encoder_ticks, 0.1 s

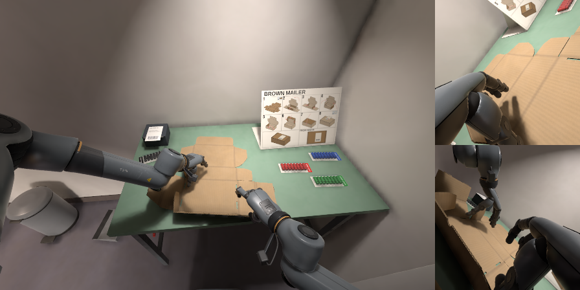R joints -20 54 -43 134 -35 -30 64, 398 -102 102, 42 20 -89, 79 39 47, 36, tips 18 10 113, 27 82 114, 6 44 75, -13 40 67. L joints 84 55 -121 105 15 -27 98, 565 84 50, 2 0 -100, -88 47 -2, 96, tips 17 13 122, 29 -106 124, 6 -107 125, -18 -107 121. Torso joints 716. Base. Head -1 45. Camera 133 -1 654, 71 -1 -70, -1 -100 0
1823,2661,1564,3575,1654,1703,2773,36,18,10,113,27,82,114,6,44,75,-13,40,67,2999,2670,671,3248,2216,1742,3164,96,17,13,122,29,-106,124,6,-107,125,-18,-107,121,716,0,0,2048,2041,2557

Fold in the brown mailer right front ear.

1729,2615,1610,3542,1554,1796,2798,36,18,10,113,27,82,114,6,44,75,-13,41,67,2940,2642,694,3199,2174,1746,3178,96,17,13,122,29,-105,124,6,-107,125,-18,-107,121,717,0,0,2048,2040,2557
